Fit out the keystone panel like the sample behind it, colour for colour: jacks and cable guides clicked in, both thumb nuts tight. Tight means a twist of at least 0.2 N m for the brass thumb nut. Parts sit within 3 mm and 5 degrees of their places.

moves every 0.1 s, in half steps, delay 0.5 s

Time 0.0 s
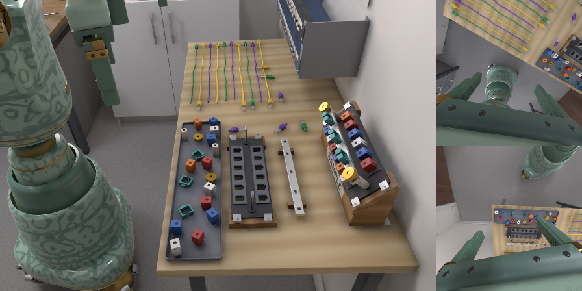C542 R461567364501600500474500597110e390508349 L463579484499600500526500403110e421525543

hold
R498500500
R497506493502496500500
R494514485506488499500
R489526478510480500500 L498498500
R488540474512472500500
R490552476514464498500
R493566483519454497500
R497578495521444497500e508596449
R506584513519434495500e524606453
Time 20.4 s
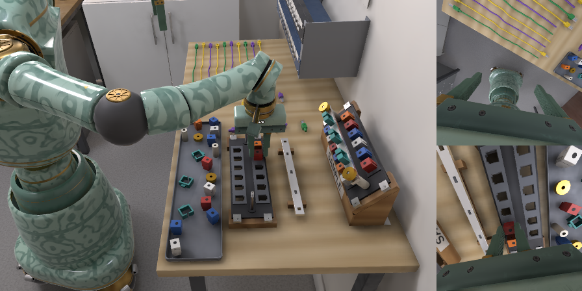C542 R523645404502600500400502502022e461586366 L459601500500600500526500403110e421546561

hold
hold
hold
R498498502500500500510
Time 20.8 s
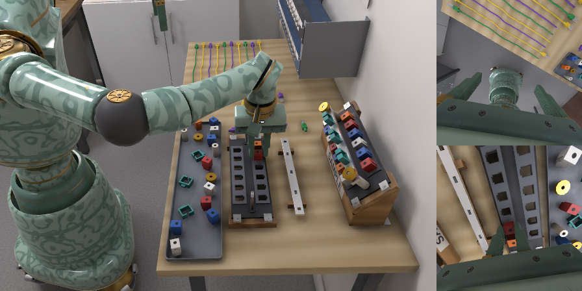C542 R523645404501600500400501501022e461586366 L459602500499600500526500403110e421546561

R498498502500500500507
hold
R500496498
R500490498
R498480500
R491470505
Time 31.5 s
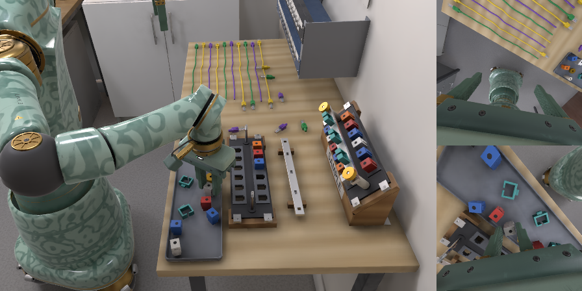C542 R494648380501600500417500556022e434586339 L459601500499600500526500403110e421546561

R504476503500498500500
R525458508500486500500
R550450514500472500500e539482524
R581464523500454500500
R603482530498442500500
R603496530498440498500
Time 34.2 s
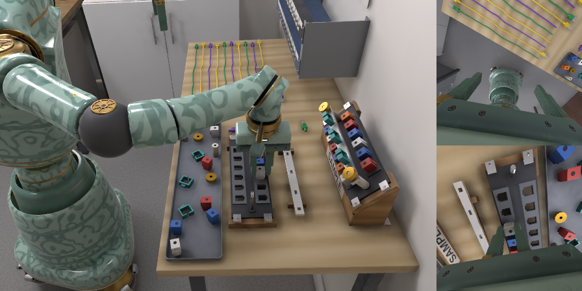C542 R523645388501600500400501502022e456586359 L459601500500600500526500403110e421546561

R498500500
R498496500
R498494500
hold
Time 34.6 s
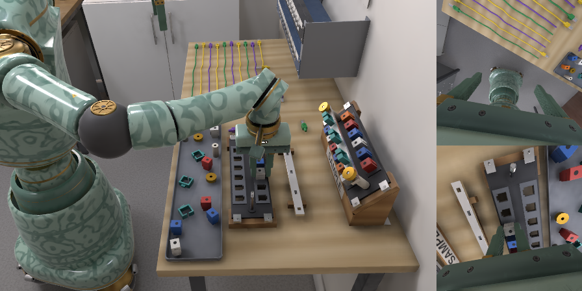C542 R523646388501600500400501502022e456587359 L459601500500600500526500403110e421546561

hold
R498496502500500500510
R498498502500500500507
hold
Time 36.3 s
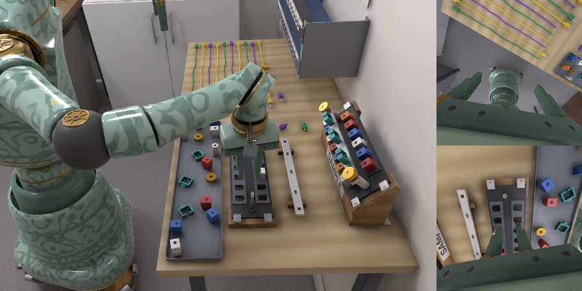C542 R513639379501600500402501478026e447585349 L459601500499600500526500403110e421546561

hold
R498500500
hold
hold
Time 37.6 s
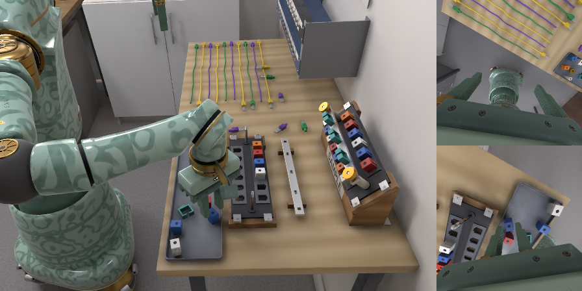C542 R495645362499600500420499440026e428586336 L459601500499600500526500403110e421546561

hold
hold
hold
hold
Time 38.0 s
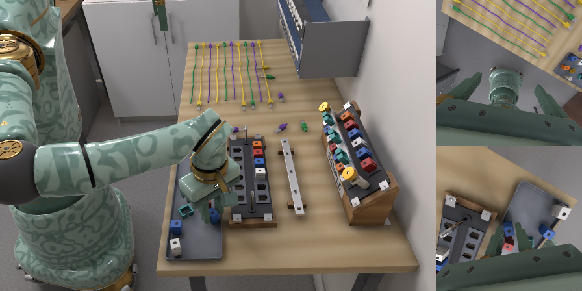C542 R495649362499600500420499440026e428586337 L459601500499600500526500403110e421546561

hold
R500486500
R502470502500506500500
R511456510500528500500
R522450516500554500500
R535466524500578500500e538490518
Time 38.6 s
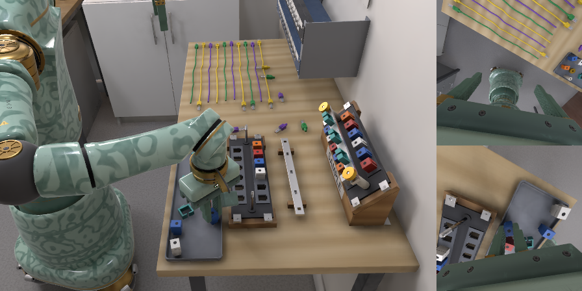C542 R495649362499600500420499440017e428586336 L459601500499600500526500403110e421546561

R542486529498596500500
R544496531498606500500
R542500531498608500500
R544498531498608498500
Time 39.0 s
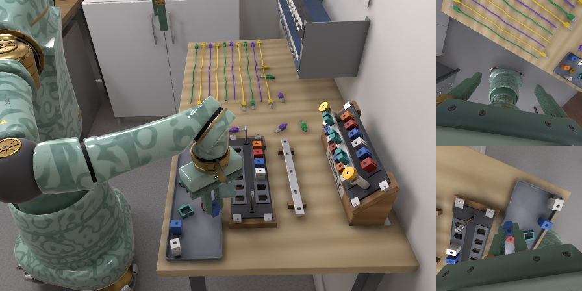C542 R497642363499600500412500452017e429586337 L459601500499600500526500403110e421546561

R546498532498606498500
R546498532500606498500
R544500531500606498500e537488534
R540500529498602498500e533486534
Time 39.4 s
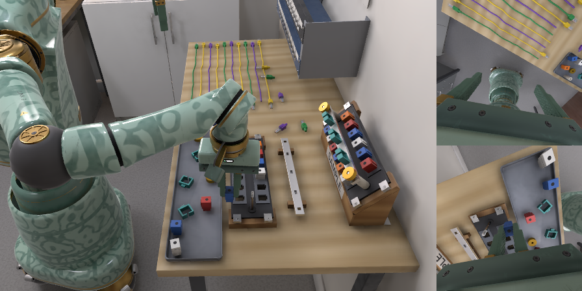C542 R506639369499600500402499521017e437584342 L459601500499600500526500403110e421546561

R536500526498590498500e531488533
R524506516500560498500
R511512508500530498500
R502514500
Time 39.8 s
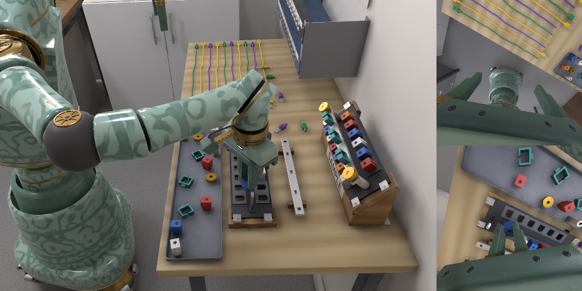C542 R515639376500600501447499585017e447584349 L459601500499600500526500403110e421546561

R500510500500502500500
hold
R498500502
hold
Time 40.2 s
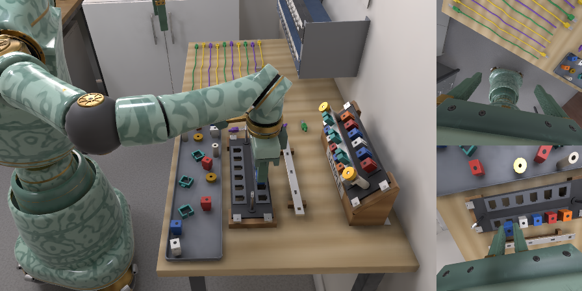C542 R522640380500600501499499600017e454581356 L459601500499600500526500403110e421546561

hold
R498502500
R498504500
R500506500
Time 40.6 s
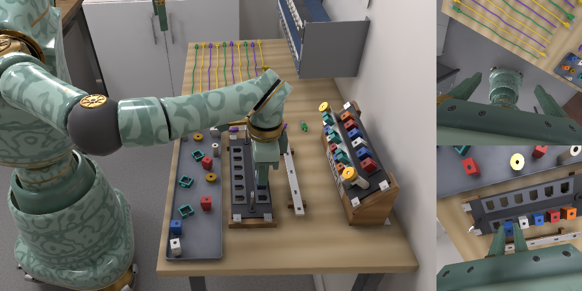C542 R522642380501600500502500600017e454582356 L459601500499600500526500403110e421546561

R500508500
R500510500
R498512500
R498518500
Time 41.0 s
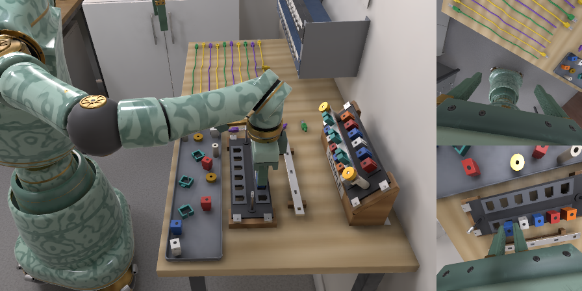C542 R522642381501600500502499600017e454582356 L459601500499600500526500403110e421546561

R498522500
R498524500
R498526500
R498522500
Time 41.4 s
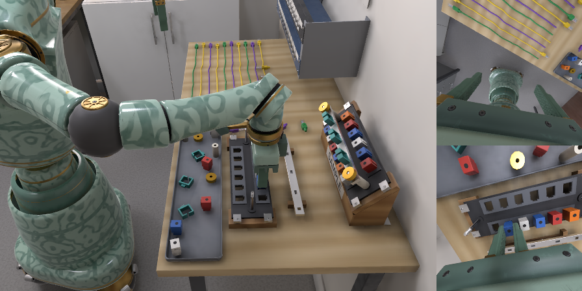C542 R522644381501600501502499600017e454583356 L459601500499600500526500403110e421546561

R498520500
R498510500
R498498500
R498494500
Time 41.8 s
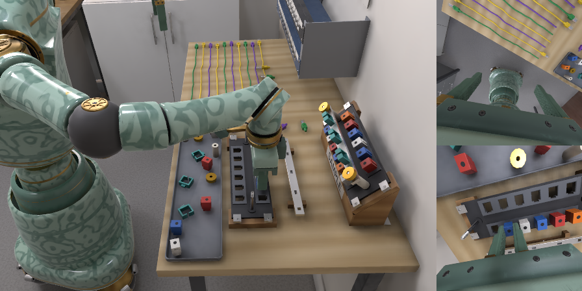C542 R522646381501600501502499600017e454584356 L459601500500600500526500403110e421546561

R498492500
hold
hold
R498496502500500500510
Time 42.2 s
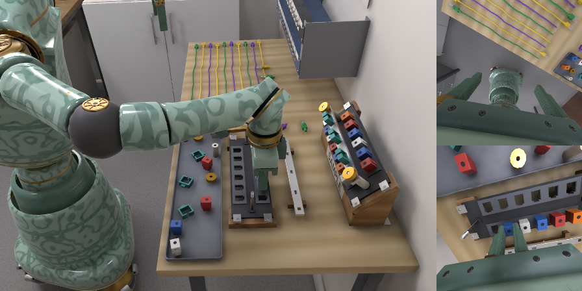C542 R523646381501600500502499600017e454584356 L459602500499600500526500403110e421546561

R498498502500500500505
hold
R498498500
R498488500
R498476500
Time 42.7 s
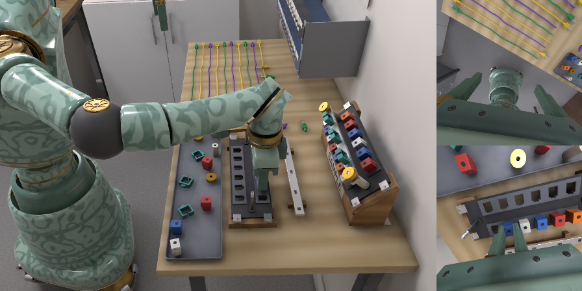C542 R523646381500600501501499600017e454584356 L459601500499600500526500403110e420546561

R491464505500494500500
R478460513500480500500
R450472533500452500500
R421490552500426500511
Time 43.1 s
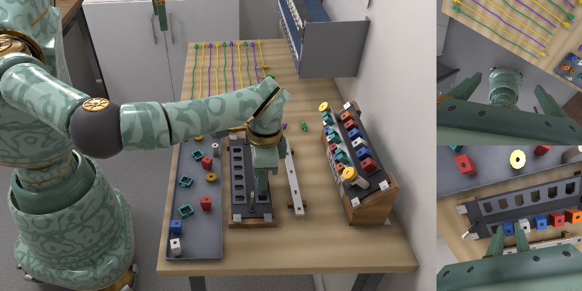C542 R522646381500600501501499600022e454584356 L459601500499600500526500403110e421546561

R403502566500410502500
R398508569500406502500
R409516561500414502500
R428520547502432502500e486504488
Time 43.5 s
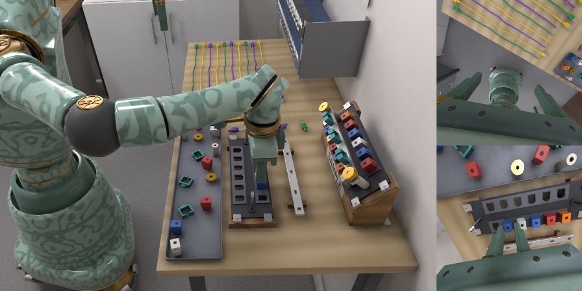C542 R520639382501600501495499600022e453582355 L459601500499600500526500403110e421546561

R455516529502460502500
R482510511502484502500
hold
hold
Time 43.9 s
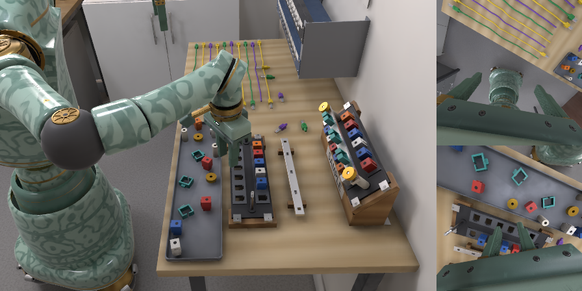C542 R502639395501600500438501579033e446583348 L459601500499600500526500403110e421546561

R498498502500500500500
hold
R498500500
R500506500
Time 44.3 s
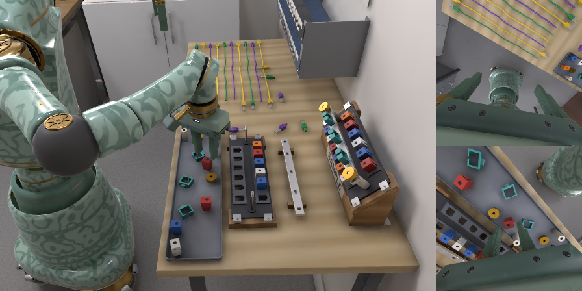C542 R492642401501600500416500554033e444583347 L459601500499600500526500403110e421546561

R500512500498498502500
R500520502
R500528502
R498526500
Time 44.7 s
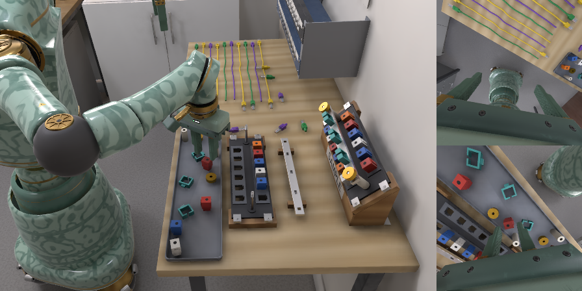C542 R492642402500600501416500554033e444583347 L459601500499600500526500403110e421546561

R498516500
hold
hold
R498500500500500500468
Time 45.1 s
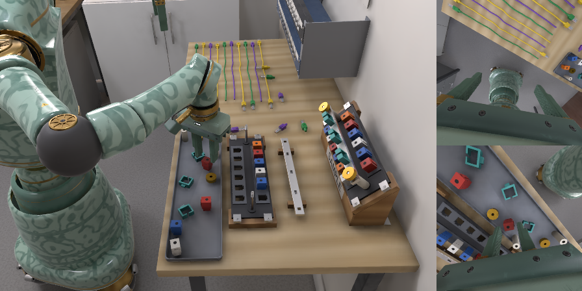C542 R492645402499600500415500553033e445584347 L459601500499600500526500403110e421546561

hold
hold
R500500500
hold
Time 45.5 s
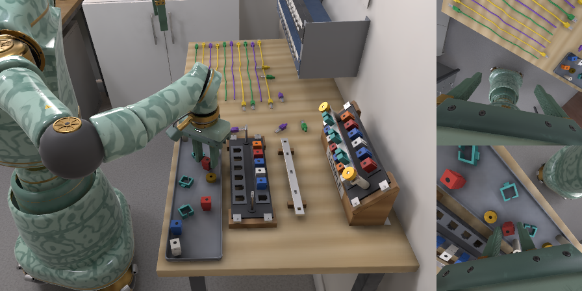C542 R492649402499600499415500553033e445586347 L459601500499600500526500403110e421546561

hold
R500486500
R502470498500506500500
R510448489500526500500
R519436481500550500500
R531452470500576500500
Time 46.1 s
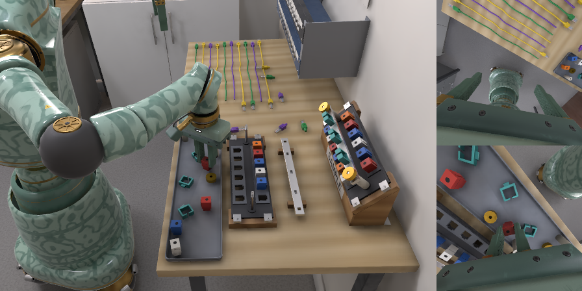C542 R492649402499600500415500553022e445586348 L459601500499600500526500403110e421546561

R540476462498596500500
R543492458498604500500
R543498458498606498500
R543500460498606498500e503486505
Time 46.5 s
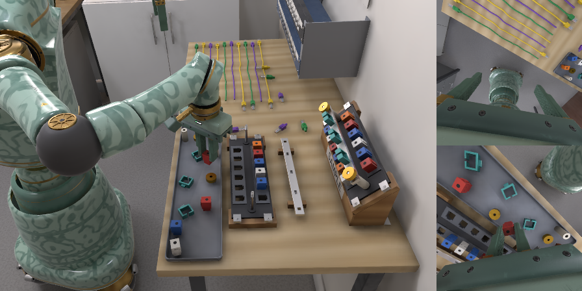C542 R493641400499600500423500564022e445584347 L459601500499600500526500403110e421546561

R543498460498606498500
R543498458498606498500
R541500458498606498500
R543498460500606498500
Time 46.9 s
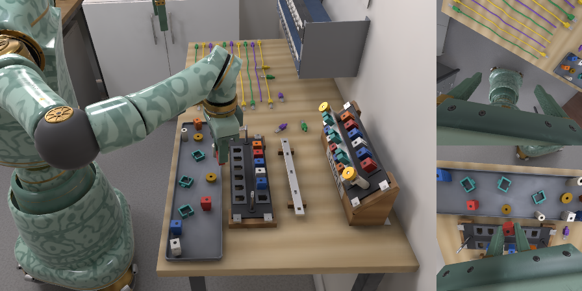C542 R502636392499600500483499599022e445581348 L459601500499600500526500403110e421546561

R543498460498604498500
R540500462498598498500
R534504465498588498500
R522514477500558498500
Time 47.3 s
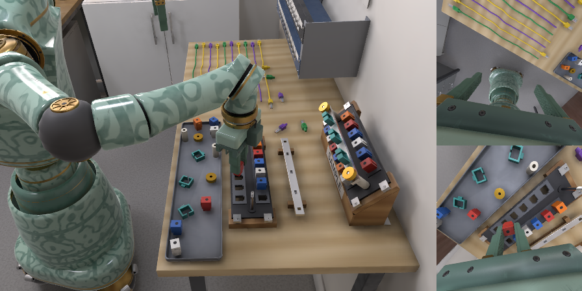C542 R511636383499600501559500581022e447579349 L459601500499600500526500403110e420546561

R510524489500528500500
R502524498
R500518500498502500500
R498508500
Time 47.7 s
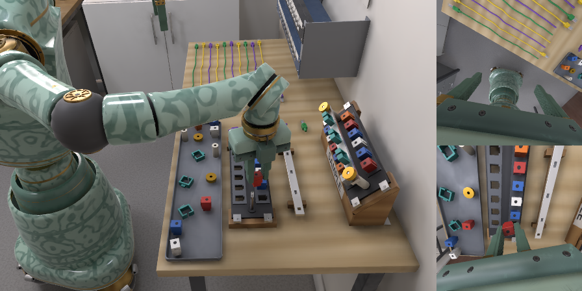C542 R520636375500600501598500519022e451578353 L459601500499600500526500403110e420546561

R498502500
hold
hold
R498502500502500498500
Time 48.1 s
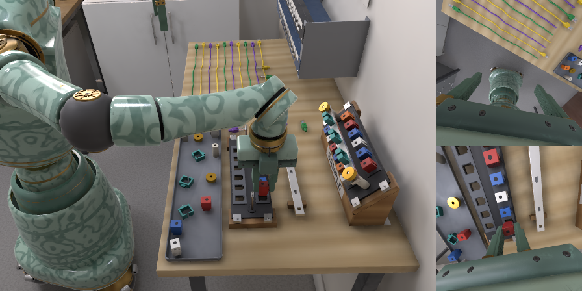C542 R523641373500600501600500498022e453579355 L459601500499600500526500403110e420546561

R498506500
R500508500
R500508502
R500510502
R498512500
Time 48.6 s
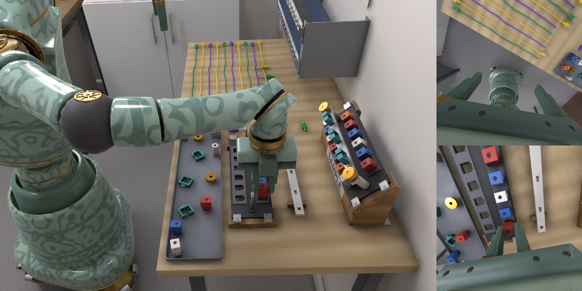C542 R523642373500600500600500498022e453579355 L459601500499600500526500403110e421546561

R498516500
R498522500
R498524500
R500522500
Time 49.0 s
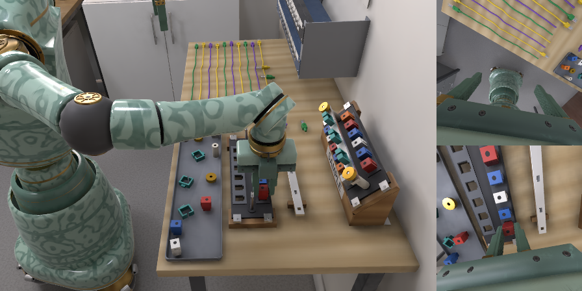C542 R523644373501600501600499498022e452580355 L459601500499600500526500403110e421546561

hold
hold
R498510500e502494500
R498500500
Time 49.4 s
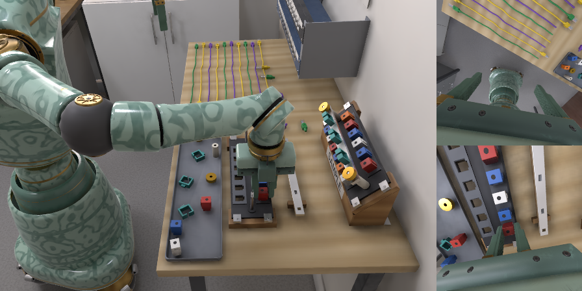C542 R523646373502600501600498498022e452581355 L459601500500600500526500403110e421546561

R498496500
R498494502
hold
R500494502
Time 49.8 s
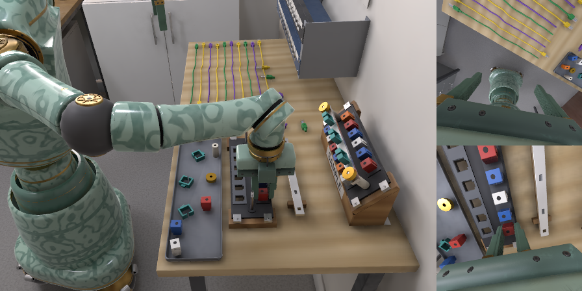C542 R523646373502600501600499498022e453581355 L459601500500600500525500403110e421546561

hold
hold
R500496502500500500510
R498498502500500500507
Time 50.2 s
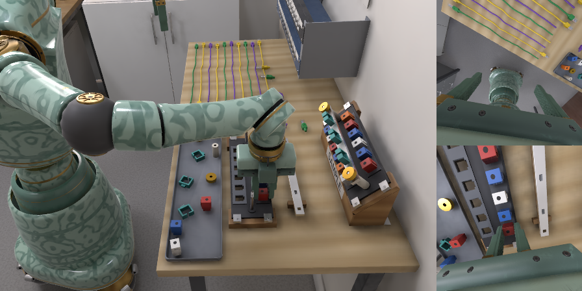C542 R523646373501600501600499498022e453580355 L459601500499600500526500403110e421546561

R498498500
R498498498
R500486498
R498472502
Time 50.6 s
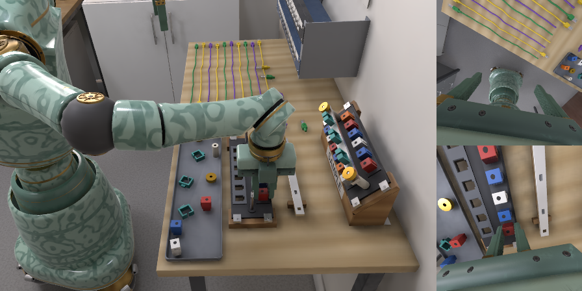C542 R523646373501600501600499498022e453580355 L459601500499600500526500403110e420546561

R492462515500496500500
R485462532500490500497
R473476569500480500500
R459490603500470500500
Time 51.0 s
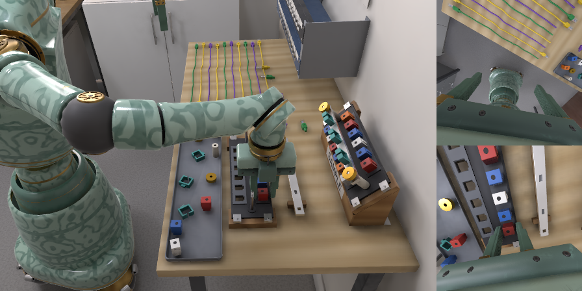C542 R523646373501600501600499498029e453580355 L459601500499600500526500403110e420546561

R452498622500466500500
R449500628500464502500
R447504627500464502500
R449506628500464500500
